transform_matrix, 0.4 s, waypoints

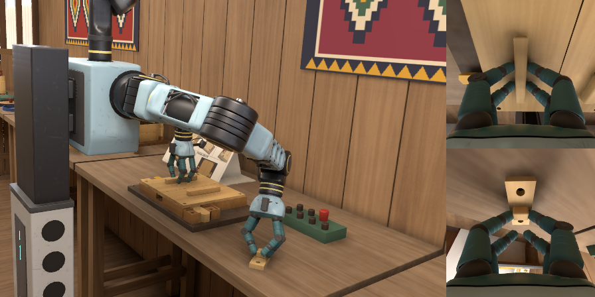R 282 -444 836, -34 -24 -91, 57 -82 0, 19, tips 18 -17 131, 19 18 131, -19 12 129, -19 -13 129. L 367 69 869, -1 1 -100, 0 -100 -1, 17, tips 18 17 130, 19 -16 130, -19 -16 131, -19 16 130. Base. Camera -431 -1203 1313, 59 78 -22, 80 -59 6
right matrix: 0.749 0.566 -0.344 0.282 0.514 -0.824 -0.238 -0.444 -0.418 0.002 -0.908 0.836; gripper: 0.019; thumb: 0.018 -0.017 0.131; index: 0.019 0.018 0.131; middle: -0.019 0.012 0.129; ring: -0.019 -0.013 0.129
left matrix: 1.000 -0.002 -0.013 0.367 -0.002 -1.000 0.007 0.069 -0.013 -0.007 -1.000 0.869; gripper: 0.017; thumb: 0.018 0.017 0.130; index: 0.019 -0.016 0.130; middle: -0.019 -0.016 0.131; ring: -0.019 0.016 0.130
base: 0.000 0.000 0.000

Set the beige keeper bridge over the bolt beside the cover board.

right matrix: 0.747 0.568 -0.347 0.282 0.517 -0.823 -0.235 -0.444 -0.419 -0.004 -0.908 0.836; gripper: 0.002; thumb: 0.018 0.011 0.115; index: 0.019 -0.024 0.102; middle: -0.019 -0.022 0.107; ring: -0.019 0.022 0.107
left matrix: 1.000 -0.002 -0.013 0.370 -0.002 -1.000 0.009 0.073 -0.013 -0.009 -1.000 0.894; gripper: 0.020; thumb: 0.018 0.018 0.130; index: 0.019 -0.018 0.130; middle: -0.019 -0.019 0.130; ring: -0.019 0.018 0.131
base: -0.001 0.000 0.000
